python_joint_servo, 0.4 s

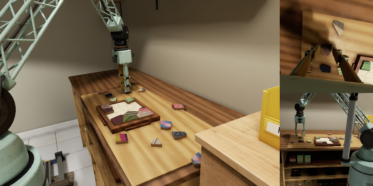R joints -45 45 91 0 44 43, 625 603 849, -1 0 -100, 4 -100 0, 60. Torso joints 35. Base. Camera 236 -559 1230, 37 87 -33, 91 -41 -7
arm.servo_j([-0.791, 0.780, 1.592, 0.003, 0.775, 0.748])
arm.gripper.move(0.060)
torso.move(0.035)
base.move(0.000, 0.000, 0.000)

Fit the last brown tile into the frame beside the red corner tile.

arm.servo_j([-0.791, 0.784, 1.602, 0.002, 0.753, 0.749])
arm.gripper.move(0.020)
